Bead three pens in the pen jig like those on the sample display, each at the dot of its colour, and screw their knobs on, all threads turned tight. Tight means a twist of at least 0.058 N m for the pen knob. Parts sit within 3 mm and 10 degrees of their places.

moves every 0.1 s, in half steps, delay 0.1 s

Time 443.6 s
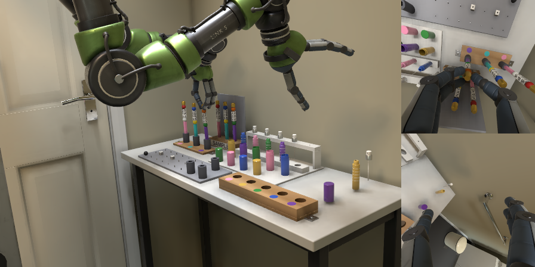C514 R567531483577558526561421495126t500425646i512574647m488574647e460519441 L499563610501600500421501561011t500515645i512486646m488487646e439494558

L494496499499400503500m500499500
hold
L494496499500480500500
hold
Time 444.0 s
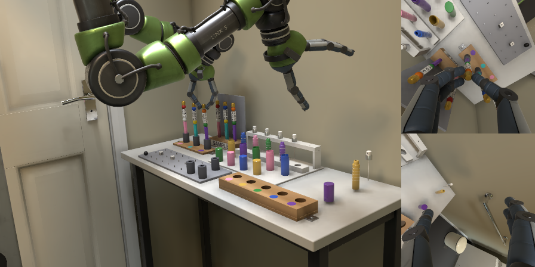C514 R567531483577558526561421495126t500425646i512574647m488574647e460519441 L499563610500600500401500512013t500516645i512486646m488486646e444487564

hold
hold
L496500498500502500500t500496500i500505500m500505500
L495500496500504500500
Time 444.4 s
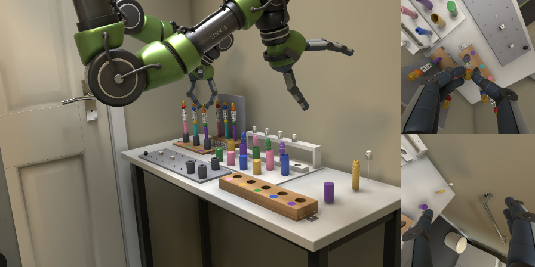C514 R567531483577558526561421495126t500425646i512574647m488574647e460519441 L498563610500600500401500511012t500516645i512486646m488486646e444487564

L495500496500506500500t500496500
L497498495500510500500t500501500i500499500m500505500
L499498498500532500500t500501500m500505500
L501498502500558500500m500505500
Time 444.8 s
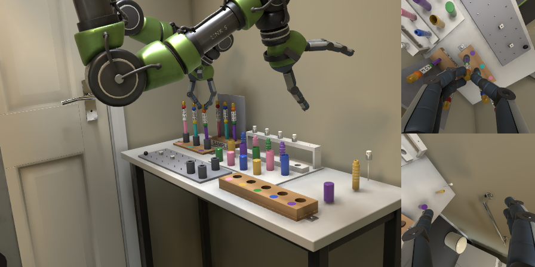C514 R567531483577558526561421495126t500425646i512574647m488574647e460519441 L498563610500600500401500515007t500514646i512488647m488492647e443488563

L502498503499592498500t500496499i500503499m500500499
L501498502500614500500t500493497i500506498m500502498
L501498502502628499500t500491497i500508498m500502498
L499498503502634499500i500508497m500504498
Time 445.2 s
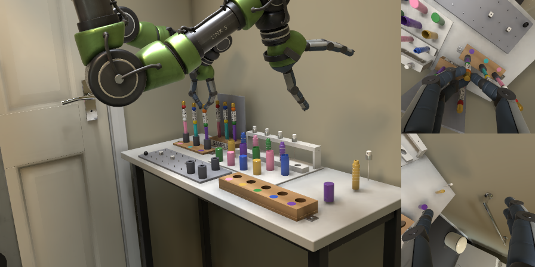C514 R567531483577558526561421495126t500425646i512574647m488574647e460519441 L499563610500600499420501560002t500511645i512489646m488494645e437497557

L498498501502636499500
L498498501502636499500m500504498
L500498500502636499500
L500498500502636499500
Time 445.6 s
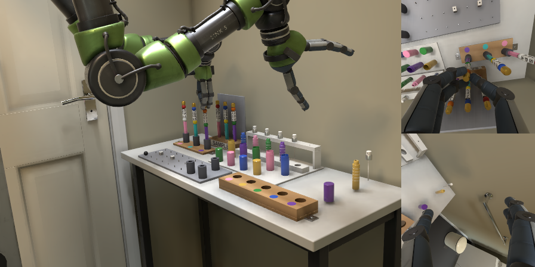C514 R567531483577558526561421495126t500425646i512574647m488574647e460519441 L499563611500600499475501597001t500510645i512490646m488495645e428504552

L500498500502636499500
L500498500503630498500
L501498502503594498500
hold
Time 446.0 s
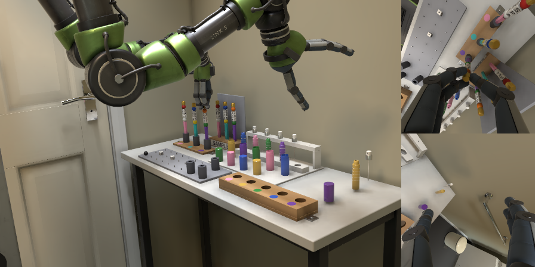C514 R567531483577558526561421495126t500425646i512574647m488574647e460519441 L500563611499600499556501583000t500510645i512490646m488496645e417510549

L498498501501520497500
hold
hold
hold
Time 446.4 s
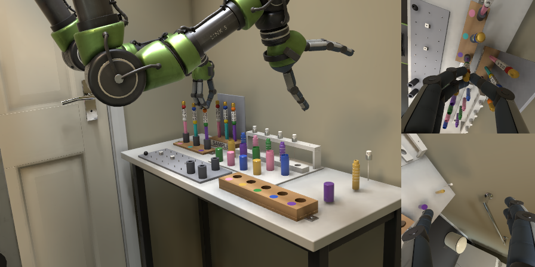C514 R567531483577558526561421495126t500425646i512574647m488574647e460519441 L500563611500600500567500574000t500510645i512490646m488496645e416511549

Li500507497m500502499
hold
L497498499500496500500t500495498i500506498m500502500
L497498499500480500500t500498500i500502500m500501500
L497498499500458500500t500501500i500499500m500499500
L494498499500422500500t500502500i500498500m500498500
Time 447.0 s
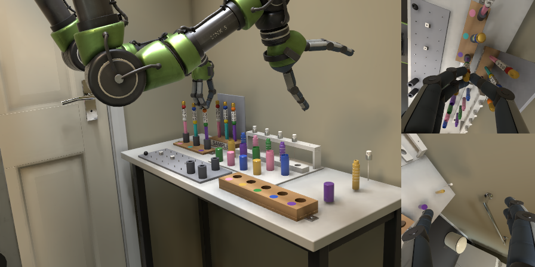C514 R567531483577558526561421495126t500425646i512574647m488574647e460519441 L500563611501600500563500577001t500511645i512489647m488495645e417510549

L494498499499390503500t500503500i500497500m500497500
L493498500501368502500
L496496501501358502500t500502500i500498500m500498500
L496498501503356501500
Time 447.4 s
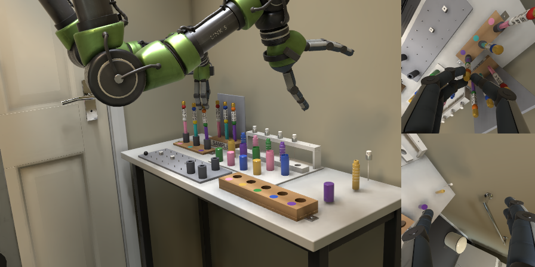C514 R567531483577558526561421495126t500425646i512574647m488574647e460519441 L499563611500600499509501600007t500514645i512486647m488492645e424507550

L497496499503356501500m500496500
L497498499501356502500m500495501
L496496498500356500500t500501500m500495501
L496496498500356500500
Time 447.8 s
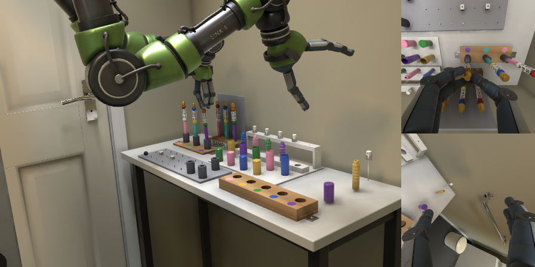C514 R567531483577558526561421495126t500425646i512574647m488574647e460519441 L499564611501600499434501575010t500514645i512486647m488489646e436497556

L493496497501364502500m500498501
L493496500499400503500
hold
L494496499m500499500
